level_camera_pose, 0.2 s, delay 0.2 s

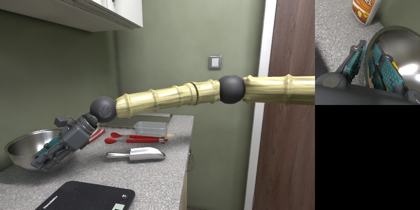R -349 279 475, -75 57 -33, -49 -14 86, 18. Camera 354, -1 24 97, 100 3 0
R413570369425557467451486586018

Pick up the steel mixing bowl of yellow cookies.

R415562370425557467451486586000
